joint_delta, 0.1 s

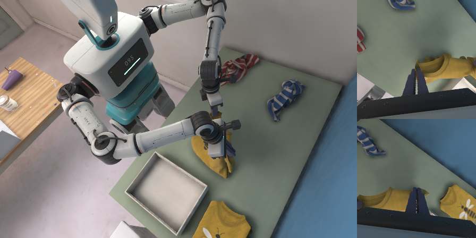R joints 94 17 -92 67 -93 71 21, 636 -53 200, 30 18 -94, 50 -87 0, 3. L joints 105 25 -106 94 101 -76 -64, 480 77 184, 5 -5 -100, 75 -65 7, 6. Torso joints 376. Base. Camera 770 -321 1004, -43 30 -85, 80 57 -20

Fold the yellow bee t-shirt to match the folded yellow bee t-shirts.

R521531512549516524534497 L535519521527527478489495 B500500500
